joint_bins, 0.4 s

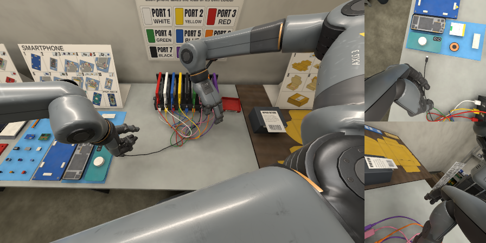R joints 91 69 -103 98 -64 100 31, 415 -232 145, 3 -9 -100, -98 -19 -1, 96, tips 16 -12 122, 29 106 123, 6 107 124, -13 40 66. L joints 104 78 -106 136 -91 54 17, 385 75 159, 43 -64 -64, 28 -58 77, 20, tips 17 -28 124, 25 -68 126, 6 -60 122, -13 -40 67. Torso joints 636. Base. Head -17 56. Camera 118 -21 578, 53 -17 -83, -30 -95 0

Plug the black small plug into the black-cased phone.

128 128 128 128 128 128 128 255 128 128 128 128 128 128 128 128 128 128 128 128 128 128 128 128 128 128 128 185 128 153 125 130 106 125 128 135 98 128 128 128 128 128 128 128 128 128
